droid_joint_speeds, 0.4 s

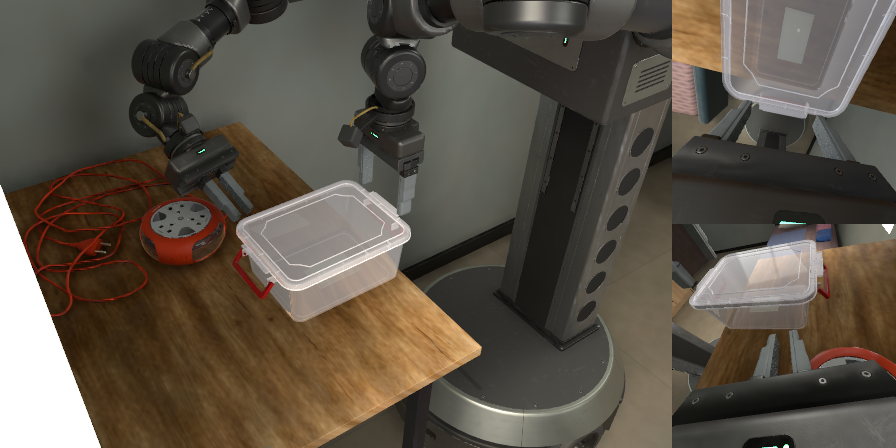R joints 80 21 -101 49 -50 59 -152, 620 -99 68, -23 83 -50, 96 26 0, 16. L joints 109 4 -112 112 -64 10 17, 435 37 113, 1 0 -100, 1 -100 0, 86. Torso joints 642. Camera 956 700 719, -43 -65 -62, -84 55 0

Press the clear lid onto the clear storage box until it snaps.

[0.00, 0.01, 0.01, 0.01, 0.00, -0.01, 0.00, 0.85, -0.08, -0.02, -0.04, 0.02, 0.02, -0.10, 0.02, 0.21, 0.000]
